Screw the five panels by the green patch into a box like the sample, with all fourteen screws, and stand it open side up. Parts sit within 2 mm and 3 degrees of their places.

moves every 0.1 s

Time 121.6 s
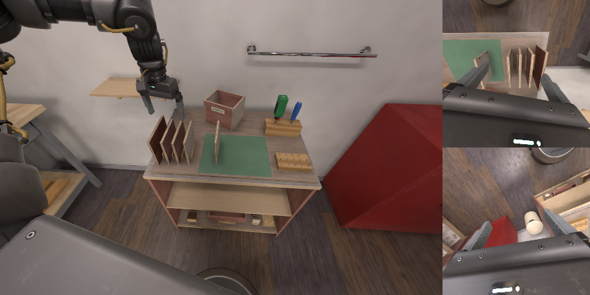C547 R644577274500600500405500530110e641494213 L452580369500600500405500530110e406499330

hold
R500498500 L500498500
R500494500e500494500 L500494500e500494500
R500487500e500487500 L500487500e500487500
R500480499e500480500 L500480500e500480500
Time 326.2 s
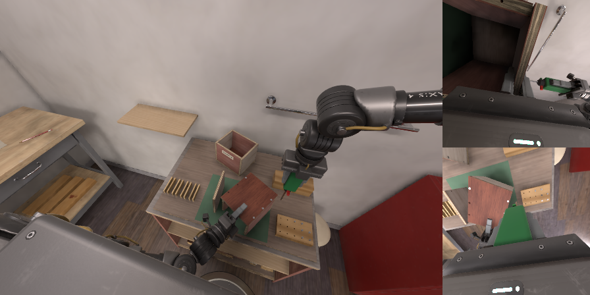C547 R562617324500600501596501471042e608521296 L525657322573500568500400500011e415638275

R548515482
R544529484
R536540486
R526549489
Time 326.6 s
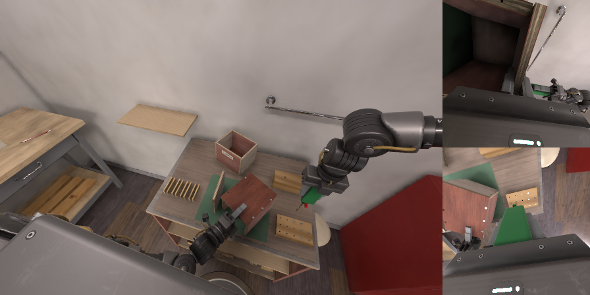C547 R579630318499600500596501471042e622529288 L524657322573500568500400500011e415638275

R518552493
R511546496e504531502
R506535497
R502519499
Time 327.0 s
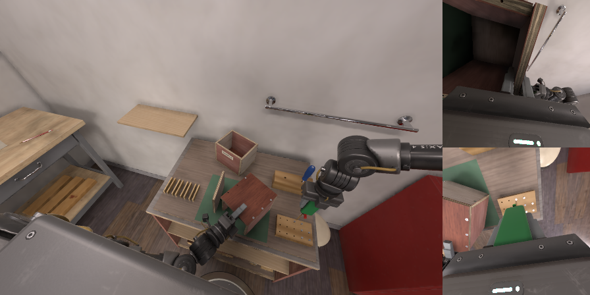C547 R583648316500600500596501471042e625542288 L525657322573500568500400500011e415638274

R500508499
hold
hold
hold
R500500501
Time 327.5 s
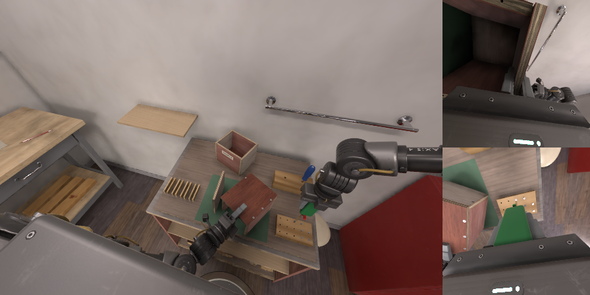C547 R583649316500600501596501471042e625544289 L525657322573500568500400500011e415638275

R500503501
R500506501
R500508501
R500508501 L500501500
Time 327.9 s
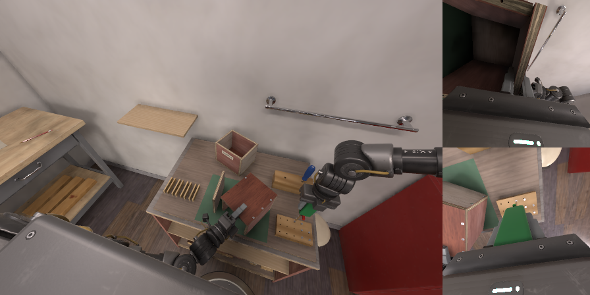C547 R583652317499600500596501471042e624546289 L525657322573500568500400500011e415638275

R500506501
R500505500
hold
R501502500
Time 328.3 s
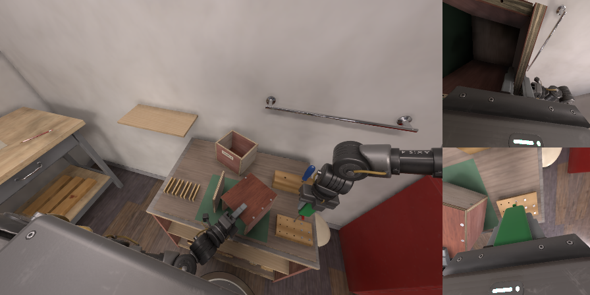C547 R583653317500600500596501471042e624547290 L525657322573500568500400500011e415638275

R501498499
R500488499
R498475500
R494460502
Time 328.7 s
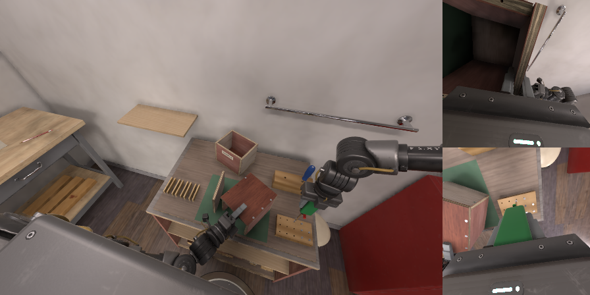C547 R582646317500600501596501471042e625543289 L525657322573500568500400500011e415638275

R490452502
R483447505e490461501
R475448507500500500500e482460505
R467451509e474463509
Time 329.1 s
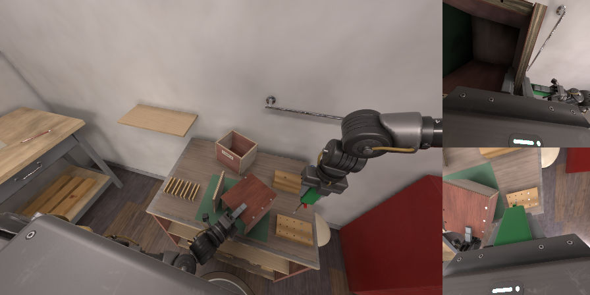C547 R575626319500600501596501471042e621529289 L525657322573500568500400500011e415638275

R459456510e469469512
R454465512e463476516
R450471514e459481518
R447479514e455487519
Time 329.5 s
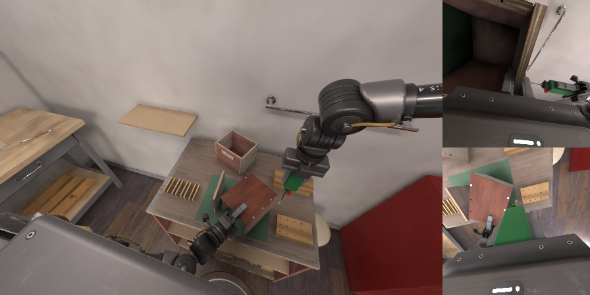C547 R556612324500600501596500471042e607518295 L525657322573500568500400500011e415638275

R444484515e452491519
R443491515e449496518
R443495515e447500517
R443500515e446504515
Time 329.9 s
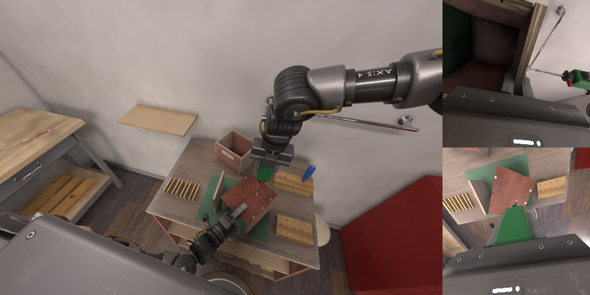C547 R533609330500600500596500471042e586516302 L525657322573500568500400500011e415638275

R443502515e445508513
R446506514e447509509
R451507513
R465506510
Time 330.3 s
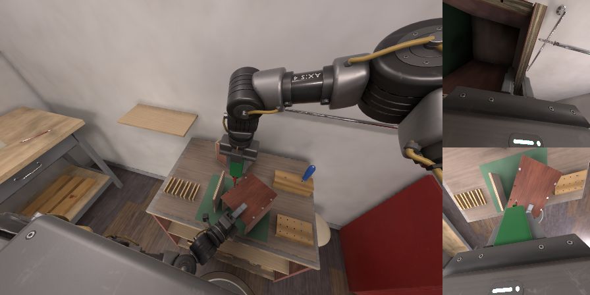C547 R511611335500600500596500471042e564519306 L525657322573500568500400500011e415638275

R479503506
R492501502
hold
R501499500
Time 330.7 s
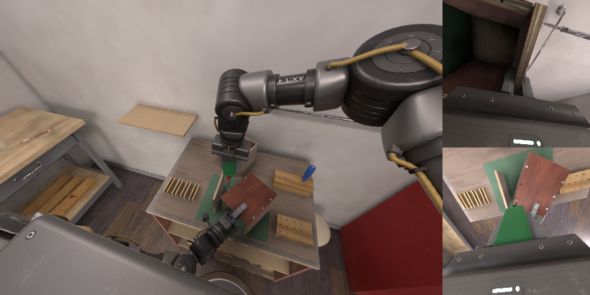C547 R508612336500600501596501471042e558521307 L525657322573500568500400500011e415638275

hold
hold
R501501500
R501504501
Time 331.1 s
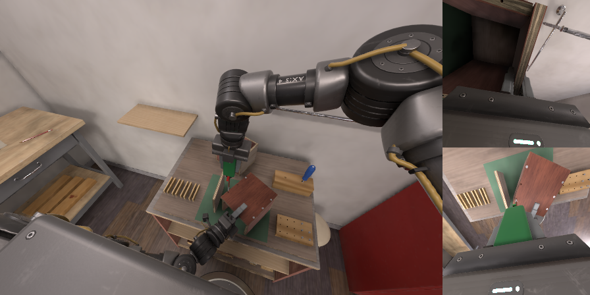C547 R508612336500600501596501471042e559521307 L525657322573500568500400500011e415638275

R501507501
R501509501
R500511500
R500511500
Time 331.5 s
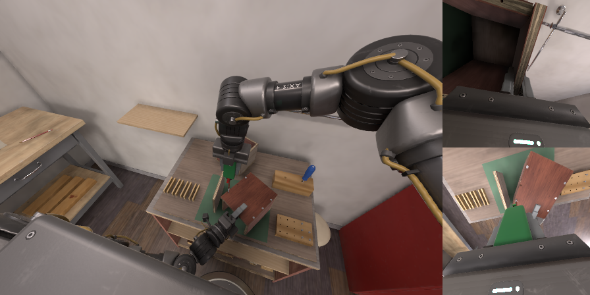C547 R508617336500600501596501471042e558524308 L525657322573500568500400500011e415638275

R500509500
R501505500
R501505500
hold
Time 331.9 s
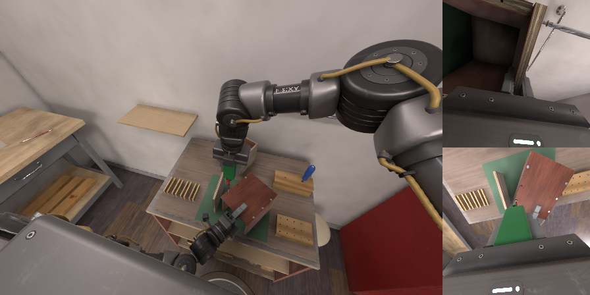C547 R508618337500600501596501471042e558525308 L525657322573500568500400500011e415638275

hold
hold
R500506499
hold
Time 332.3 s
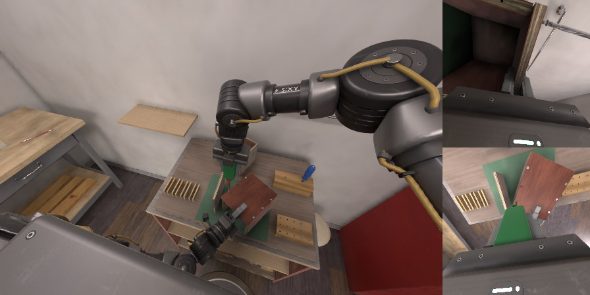C547 R508618337500600502596501471042e558525308 L525657322573500568500400500011e415638275

hold
R500507499
R500508499
hold
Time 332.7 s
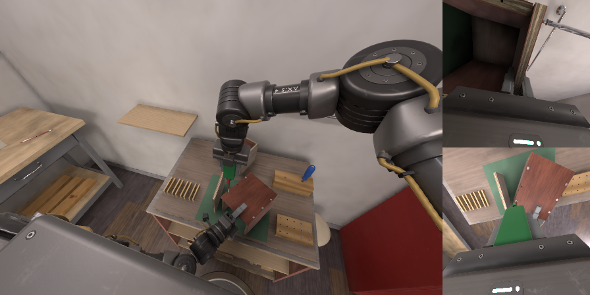C547 R508618337500600502596500471042e558525308 L525657322573500568500400500011e415638275

hold
hold
hold
R500508499
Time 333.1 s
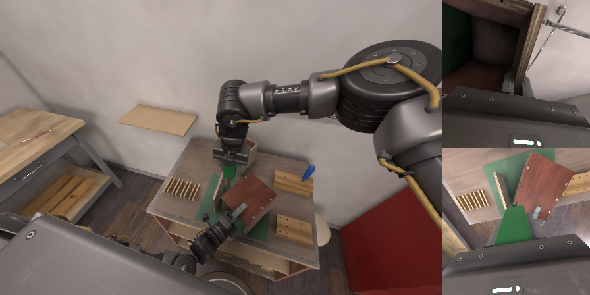C547 R508618337500600502596501471042e558525308 L525657322573500568500400500011e415638275

hold
hold
hold
R500507498
